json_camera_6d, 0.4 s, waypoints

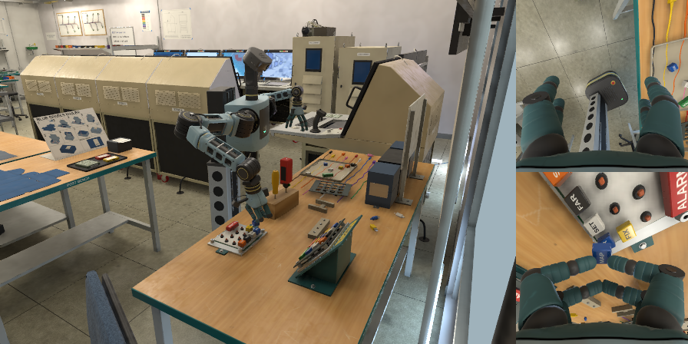R 12 185 1330, 21 88 42, -45 -30 84, 11, tips 19 -14 108, 19 14 109, -19 5 108, -19 -5 108. L 240 -279 2202, 1 94 35, 70 24 -67, 112, tips 19 66 131, 19 -66 131, -19 -66 131, -19 66 131. Base. Camera 703, -1 -94 -35
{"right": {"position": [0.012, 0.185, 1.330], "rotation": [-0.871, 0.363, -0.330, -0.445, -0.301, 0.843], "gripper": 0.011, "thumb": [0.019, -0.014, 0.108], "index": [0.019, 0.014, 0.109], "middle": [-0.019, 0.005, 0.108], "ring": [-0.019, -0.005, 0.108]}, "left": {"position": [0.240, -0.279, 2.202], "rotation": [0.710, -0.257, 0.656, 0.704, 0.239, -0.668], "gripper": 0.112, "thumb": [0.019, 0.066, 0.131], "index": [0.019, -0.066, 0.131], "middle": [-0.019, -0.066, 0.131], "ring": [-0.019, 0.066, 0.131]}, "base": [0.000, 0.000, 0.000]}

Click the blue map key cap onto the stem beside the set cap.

{"right": {"position": [-0.036, 0.192, 1.341], "rotation": [-0.544, 0.489, -0.682, -0.828, -0.180, 0.531], "gripper": 0.000, "thumb": [0.019, -0.008, 0.104], "index": [0.019, 0.004, 0.102], "middle": [-0.019, -0.003, 0.101], "ring": [-0.019, 0.004, 0.102]}, "left": {"position": [0.241, -0.279, 2.202], "rotation": [0.710, -0.256, 0.656, 0.704, 0.240, -0.668], "gripper": 0.112, "thumb": [0.019, 0.066, 0.131], "index": [0.019, -0.066, 0.131], "middle": [-0.019, -0.066, 0.131], "ring": [-0.019, 0.066, 0.131]}, "base": [0.000, 0.000, 0.000]}
